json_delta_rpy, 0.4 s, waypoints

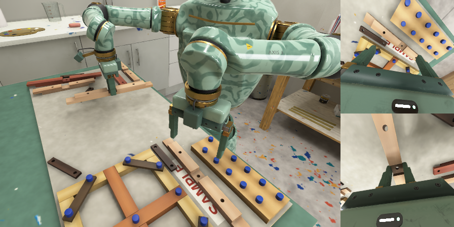R 478 -261 80, 0 0 -100, -53 -85 0, 30. L 596 143 123, 0 0 -100, 0 100 0, 110. Base. Camera 912 264 454, -68 -42 -60, -53 85 1

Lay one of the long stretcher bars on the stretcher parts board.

{"right": {"position": {"x": -22.3, "y": 18.8, "z": -25.7}, "rotation": {"roll": -0.1, "pitch": 0.3, "yaw": 8.7}, "grip": 0.18}, "left": {"position": {"x": -0.1, "y": 0.0, "z": 0.1}}}
